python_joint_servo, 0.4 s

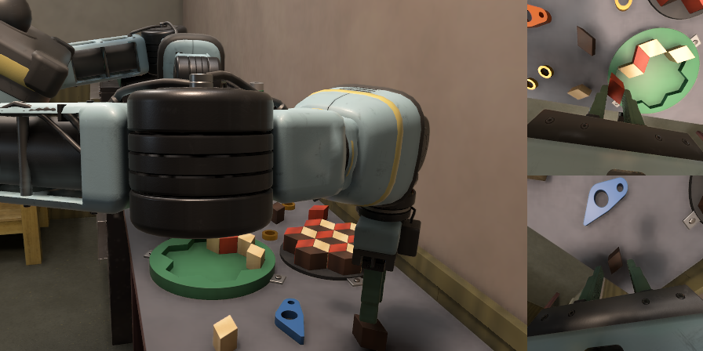R joints 132 49 -106 90 -82 82 -103, 566 -310 60, 0 0 -100, 60 80 0, 43. L joints 130 17 -94 112 98 -86 92, 401 17 89, -1 1 -100, -5 -100 -1, 26. Torso joints 354. Base. Camera 245 -817 401, 30 91 -30, 95 -30 5
right.servo_j([2.310, 0.847, -1.858, 1.571, -1.439, 1.435, -1.804])
right.gripper.move(0.043)
left.servo_j([2.275, 0.304, -1.643, 1.961, 1.716, -1.502, 1.599])
left.gripper.move(0.026)
torso.move(0.354)
base.move(0.000, 0.000, 0.000)

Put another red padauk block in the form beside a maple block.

right.servo_j([2.310, 0.846, -1.858, 1.573, -1.440, 1.434, -1.801])
left.servo_j([2.264, 0.267, -1.647, 1.931, 1.702, -1.492, 1.644])
left.gripper.move(0.022)
